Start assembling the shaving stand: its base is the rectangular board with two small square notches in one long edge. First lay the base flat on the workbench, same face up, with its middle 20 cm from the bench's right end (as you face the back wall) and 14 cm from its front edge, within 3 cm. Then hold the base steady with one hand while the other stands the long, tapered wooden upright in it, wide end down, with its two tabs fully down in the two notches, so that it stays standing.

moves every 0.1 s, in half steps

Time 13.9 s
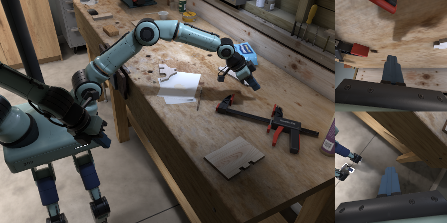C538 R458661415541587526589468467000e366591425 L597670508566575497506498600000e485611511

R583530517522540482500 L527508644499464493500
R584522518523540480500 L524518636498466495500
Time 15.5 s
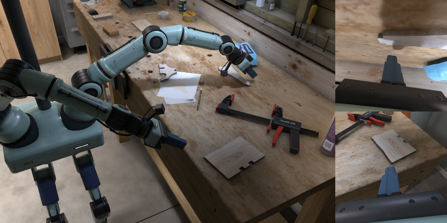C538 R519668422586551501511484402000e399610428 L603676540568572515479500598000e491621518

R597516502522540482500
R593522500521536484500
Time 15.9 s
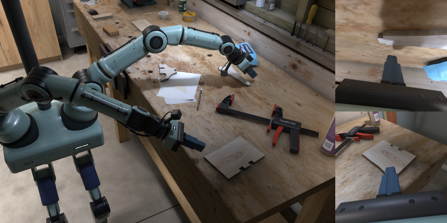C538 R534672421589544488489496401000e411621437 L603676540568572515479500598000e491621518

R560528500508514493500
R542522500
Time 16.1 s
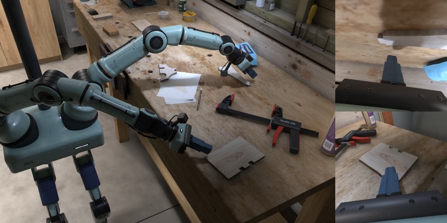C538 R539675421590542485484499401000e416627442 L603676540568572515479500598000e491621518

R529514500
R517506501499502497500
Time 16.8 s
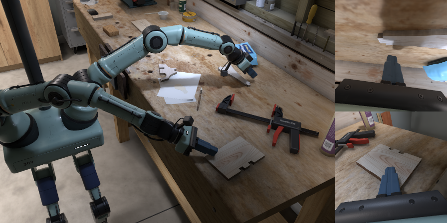C538 R543676421590541483482500402000e420632446 L603676540568572515479500598000e491621518

hold
hold
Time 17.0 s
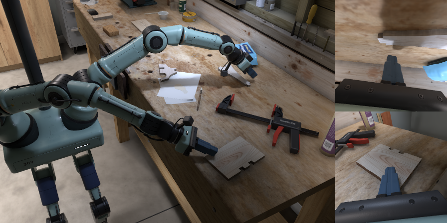C538 R543677421590540483482500402000e420632446 L603676540568572515479500598000e491621518

L500512500
L498524499
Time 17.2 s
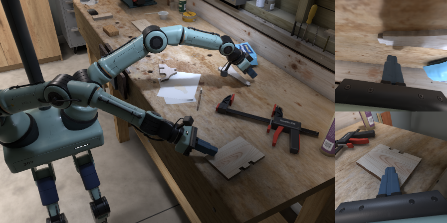C538 R543676421590540483482500402000e420632446 L603677540568572515479500598000e491621518

L490536493500498500500
L479536488500494500500
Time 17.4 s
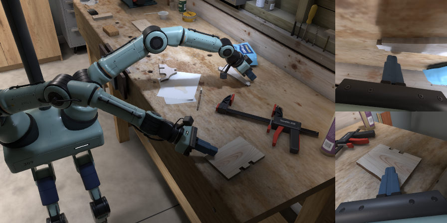C538 R543677421590540483482500402000e420632446 L602680540568572515478500598000e491621518

L462526477500488500500
L446512470500480500500
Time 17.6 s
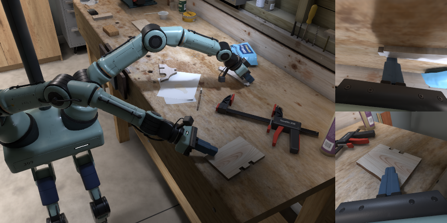C538 R543676421590540483482500402000e420632446 L599682538567572518475500597000e490618516

L433506468499472502500
L426504469499468502500
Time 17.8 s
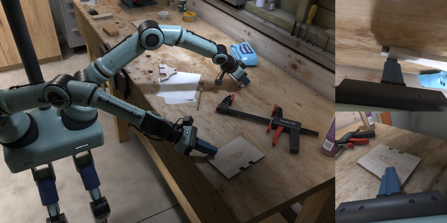C538 R543676421590540483482500402000e420632446 L594682535566572523467500594000e488613511

L423502476499464502500
L420500482500462500500e466452433
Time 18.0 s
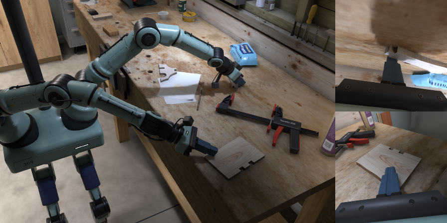C538 R543677421590540483482500402000e420632446 L588682533563572529458500591000e485609504

L419500488500462500500e466458442
L422502492499464502500e467464453
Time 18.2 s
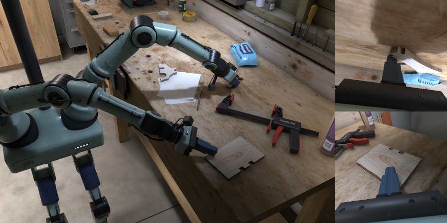C538 R543676421590540483482500402000e420632446 L581682532560572536449500586000e482605499

L439496498499472502500
L460488501500480500500
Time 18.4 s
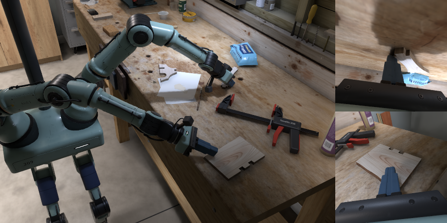C538 R543677421590540483482500402000e420632446 L576682532556572540442500582000e479602496

L479480501500488500500
L493478501500492500540
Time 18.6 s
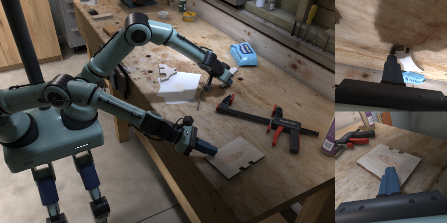C538 R543677421590540483482500402000e420632446 L574680532555572542439500580000e478601495

L499476502499490502540
L498476504496484503540
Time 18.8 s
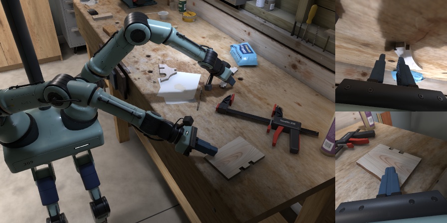C538 R543677421590540483482500402000e420632446 L574678532554572543437500578040e477601495

L493480505494474504534
L488486507494466504500
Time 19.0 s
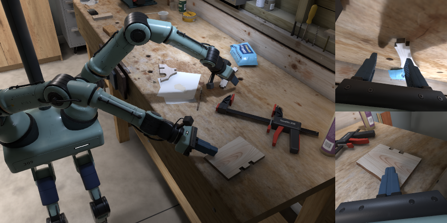C538 R543676421590540483482500402000e420632446 L574676533550574546432501573062e477601495

L483494507493460505500
L482498509493458505500
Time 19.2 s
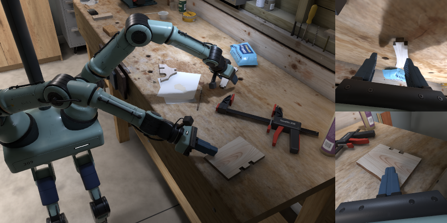C538 R543676421590540483482500402000e420632446 L572676533543575550424501565062e478601494

L482498509491456505500
L482498509491456505500
